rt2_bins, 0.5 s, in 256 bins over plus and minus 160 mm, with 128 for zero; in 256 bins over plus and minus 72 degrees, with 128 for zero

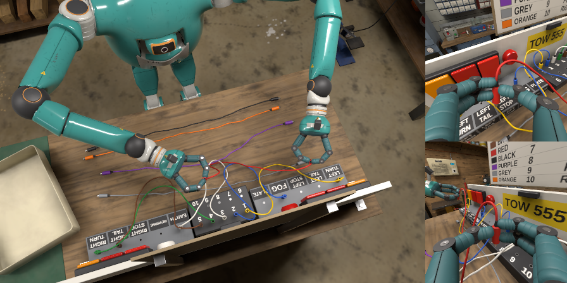R 660 7 158, 66 74 -14, 74 -67 0, 4, tips 0 -11 128, 12 10 130, -12 11 130. L 705 322 160, 85 -37 -36, -47 -86 -21, 3, tips 0 11 129, 12 -8 130, -12 -11 131. Base. Camera 884 -59 1110, -33 12 -94, 30 95 1

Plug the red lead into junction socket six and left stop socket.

0 171 192 100 135 116 94 255 128 128 128 128 128 128 128 128 128 169 114 99 102 105 155 255 128 128 128 128 128 128 128 128 128 128 128 128
